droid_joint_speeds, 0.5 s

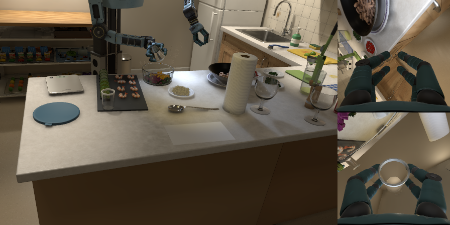R joints 3 4 -43 86 -86 -77 40, 514 -159 1077, 82 -57 0, 47 67 58, 49, tips 19 -32 131, 19 33 131, -19 32 131, -19 -32 131. L joints 70 70 -96 118 35 -59 77, 511 308 1073, 57 12 -81, -80 -13 -58, 15, tips 19 16 131, 19 -15 131, -19 -16 131, -19 15 131. Torso joints 912. Base. Camera 1525 -1374 1570, -52 71 -47, 77 63 9

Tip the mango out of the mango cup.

[0.00, 0.01, 0.00, 0.00, 0.00, 0.00, 0.00, 0.69, 0.000, 0.000, 0.000, 0.000, 0.000, 0.000, 0.000, 0.000, 0.000, 0.000, 0.000, 0.000, 0.00, 0.00, 0.00, 0.00, 0.00, 0.00, 0.00, 0.87, 0.000, 0.000, 0.000, 0.000, 0.000, 0.000, 0.000, 0.000, 0.000, 0.000, 0.000, 0.000, 0.000, 0.000, 0.000, 0.000]
